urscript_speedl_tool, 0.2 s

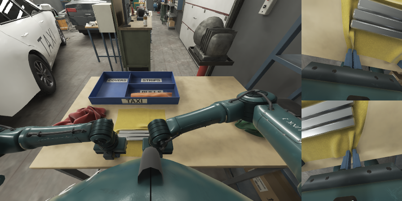R 25 513 172, 0 100 1, 100 0 1, 8. L -151 513 174, -1 100 1, 100 1 0, 2. Base. Head 0 45. Camera 526, 0 71 71, 100 0 0

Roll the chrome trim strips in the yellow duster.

speedl(in_tool([0.003, -0.001, 0.000, 0.00, 0.00, 0.00]), a=5) # right
rq_move(243) # right
speedl(in_tool([0.000, 0.000, 0.000, 0.00, 0.00, 0.00]), a=5) # left
rq_move(248) # left
set_base([0.000, 0.000, 0.00])
set_head([0.00, 0.00])
